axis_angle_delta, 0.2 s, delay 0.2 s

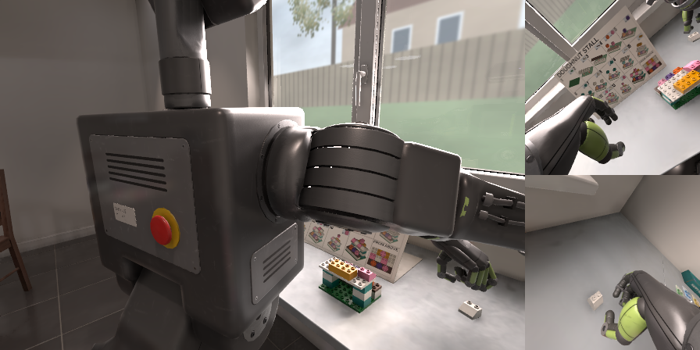R 469 -358 829, 0 0 -100, -17 -98 0, 14, tips 18 26 107, 18 68 108, 6 43 74, -10 41 66, -21 39 60. L 405 104 947, 0 0 -100, -94 34 0, 40, tips 15 -19 125, 24 -74 126, 6 -74 125, -10 -40 66, -21 -39 59. Base. Camera -236 -300 1234, 80 56 -22, 56 -82 -3

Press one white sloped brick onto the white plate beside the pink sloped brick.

right position: 1.3 -1.9 -1.3; rotation: -0.02 0.01 -1.00 17.6; gripper: 1.4; thumb: 0.0 0.0 0.0; index: 0.0 0.0 0.0; middle: 0.0 0.0 0.0; little: 0.0 0.0 0.0
left position: 0.0 0.0 0.0; gripper: 4.0; thumb: 0.0 0.0 0.0; index: 0.0 0.0 0.0; middle: 0.0 0.0 0.0; little: 0.0 0.0 0.0
base: 0.0 0.0 0.0
